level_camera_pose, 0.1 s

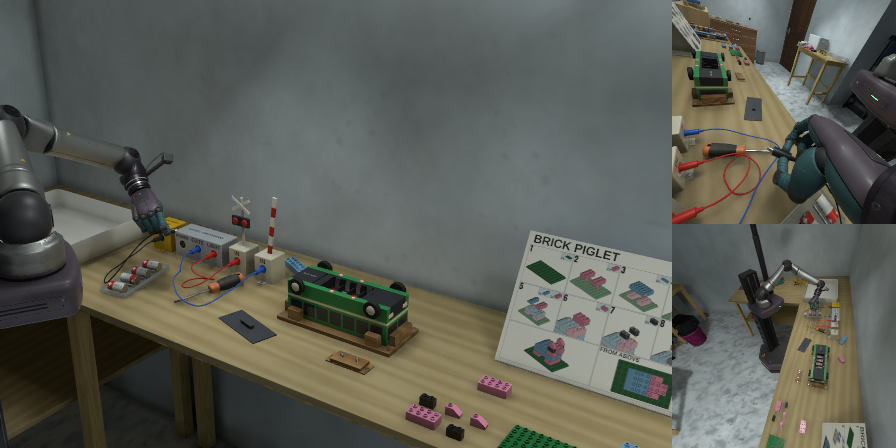R -432 796 1889, 41 91 -5, 22 -15 -97, 2, tips 19 35 105, 19 58 107, 6 45 62, -10 43 55, -22 42 50. Base. Camera 943, 0 37 93, 100 0 0
R392699722541591495522485403002t500500500i500500500m500500500r500500500l500500500 B500500500

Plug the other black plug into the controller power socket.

R384703738542591503546482413000t501507496i501492496
